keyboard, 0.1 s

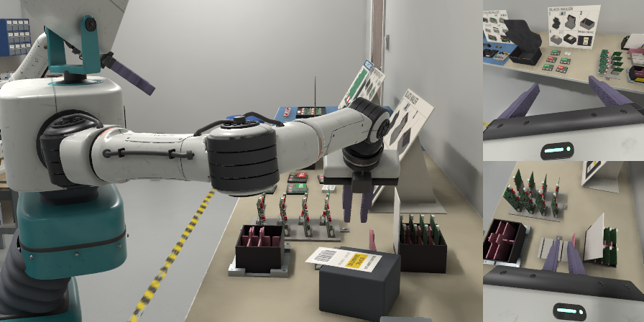R 213 368 1113, 6 81 58, 99 1 -11, 20. L -253 158 1570, 76 61 20, 26 0 -97, 128. Base. Camera 474, -1 22 97, 100 2 0

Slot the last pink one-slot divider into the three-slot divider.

R> d9 f2 s1
